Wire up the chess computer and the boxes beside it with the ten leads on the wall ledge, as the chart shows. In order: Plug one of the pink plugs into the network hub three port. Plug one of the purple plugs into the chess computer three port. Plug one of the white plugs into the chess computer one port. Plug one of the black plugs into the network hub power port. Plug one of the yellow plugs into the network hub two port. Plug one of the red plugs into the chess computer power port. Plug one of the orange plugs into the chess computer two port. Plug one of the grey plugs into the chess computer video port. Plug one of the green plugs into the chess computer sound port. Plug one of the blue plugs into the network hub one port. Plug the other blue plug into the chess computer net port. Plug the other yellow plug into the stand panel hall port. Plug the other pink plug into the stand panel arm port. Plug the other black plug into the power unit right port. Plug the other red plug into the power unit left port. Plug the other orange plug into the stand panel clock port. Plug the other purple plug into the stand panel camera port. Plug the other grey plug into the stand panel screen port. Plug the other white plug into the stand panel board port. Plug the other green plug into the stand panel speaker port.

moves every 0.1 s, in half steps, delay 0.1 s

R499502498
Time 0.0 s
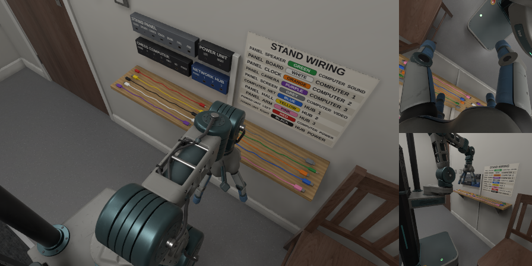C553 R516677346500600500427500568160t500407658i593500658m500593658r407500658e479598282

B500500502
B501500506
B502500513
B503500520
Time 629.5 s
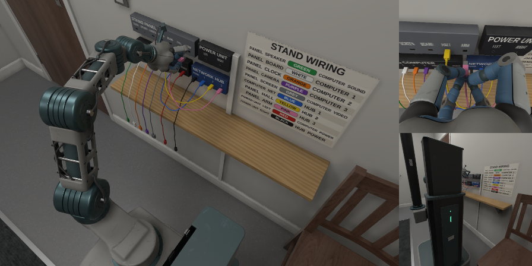C553 R482663466548562562533553421009t500487657i521500625m500514660r486500661e428616359

hold
hold
hold
hold
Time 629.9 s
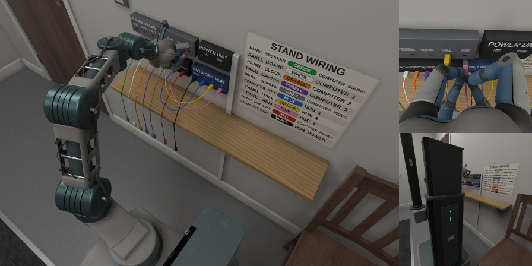C553 R482662468548562562532553422009t500487657i521500625m500514660r486500661e428616360

hold
R501500502503500500500
R504500505504498502500
R506502508505498503500
R511502509507498505500
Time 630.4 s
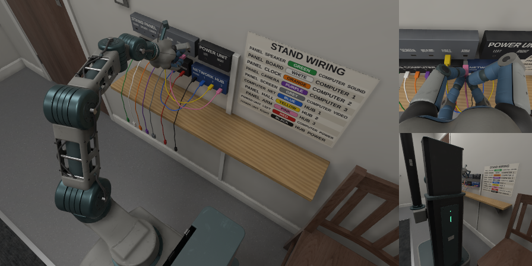C553 R483662468547561564533555423009t500487657i521500625m500514660r486500661e429616360

R509502511508498504500
R511500509507498502500
R508502509504498502500
R508500509
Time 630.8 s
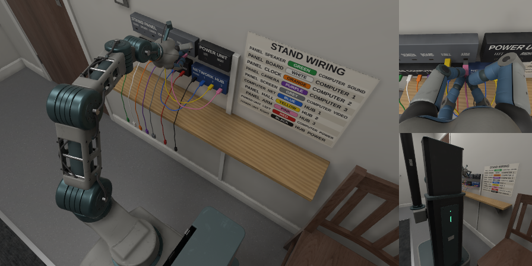C553 R485663471544559567532559426009t500487657i521500625m500514660r486500661e431616360

R505500509
R504500507
R506500508
R508500506
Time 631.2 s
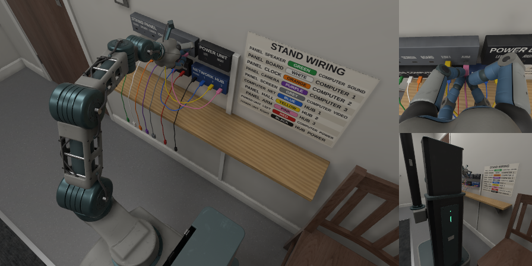C553 R485663472544560567532560426009t500487657i521500625m500514660r486500661e431617361

R508500506
hold
hold
hold
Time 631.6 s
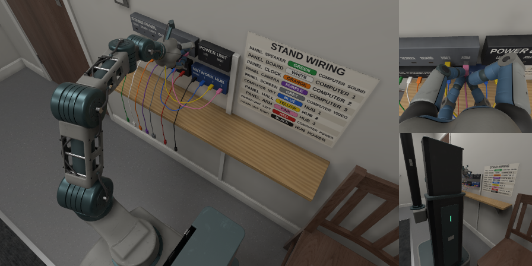C553 R486663472544560567532560426009t500487657i521500625m500514660r486500661e431617362

hold
Rm500490495r508500496
Rm500488494r510500495
hold
Rm500489495
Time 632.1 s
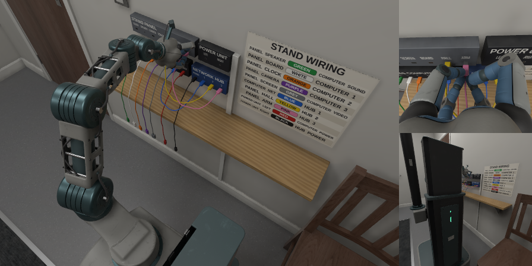C553 R486663472544560567532560426008t500487657i521500625m500514660r486500660e432617362

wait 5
R507500505
R508500506
R511500509
R512498511
R513500513
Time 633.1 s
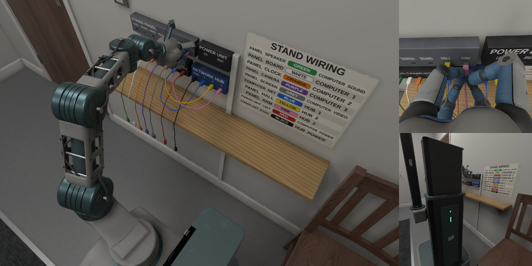C553 R486663473544560567532559426008t500487657i521500625m500514660r486500660e432617363

R516500516
R518502516
R521500519
R525502521
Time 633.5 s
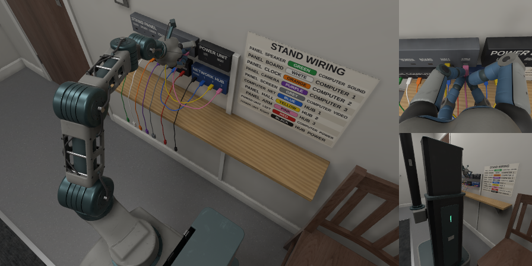C553 R487663473543560567532559426008t500487657i521500625m500514660r486500660e433617364

R526502522
R524506519
R523504518
hold
